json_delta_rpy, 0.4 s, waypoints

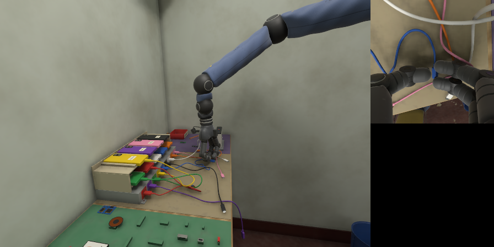R 812 -268 819, -6 -4 -100, -9 -99 5, 3, tips 0 -13 158, 15 12 159, -15 12 160. Base. Camera 495 499 1200, 49 -84 -23, -87 -49 -5

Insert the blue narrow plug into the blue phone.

{"arm": {"position": {"x": 0.1, "y": -1.8, "z": -6.5}, "rotation": {"roll": 0.0, "pitch": 0.0, "yaw": 0.1}, "grip": 0.03, "thumb": {"thumb_x": 0.0, "thumb_y": -0.9, "thumb_z": 1.0}, "index": {"index_x": 0.0, "index_y": 0.2, "index_z": 0.5}, "middle": {"middle_x": 0.0, "middle_y": 1.1, "middle_z": 0.5}}}
